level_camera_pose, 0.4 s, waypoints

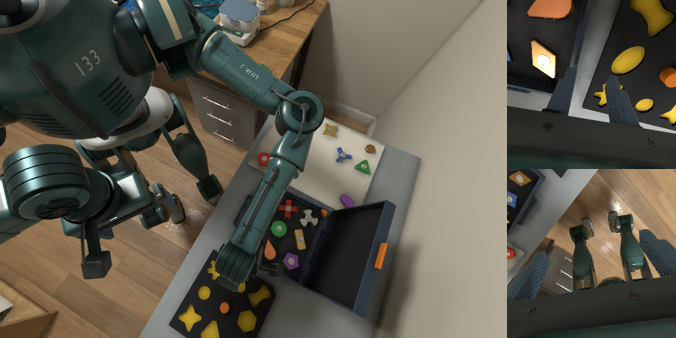R -206 438 77, 0 100 0, -88 0 -47, 110. L -27 665 0, 0 100 0, -41 0 -91, 36. Base. Camera 731, 1 93 37, 100 -1 0
R449610269500600500412500453110 L493666250500600500459500409036 B500500500

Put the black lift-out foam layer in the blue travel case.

R449609269 L483667222500600500451500413036
